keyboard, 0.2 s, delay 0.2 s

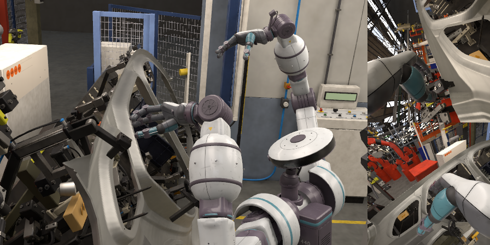R 221 306 1692, -55 60 -58, -71 4 71, 119, tips 21 -14 152, 30 130 154, 6 130 155. L -114 449 1157, -92 36 -18, 23 11 -97, 66, tips 21 -15 153, 30 -101 155, 6 -101 154. Camera 2211, 2 35 94, 100 -5 0

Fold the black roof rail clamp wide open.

-
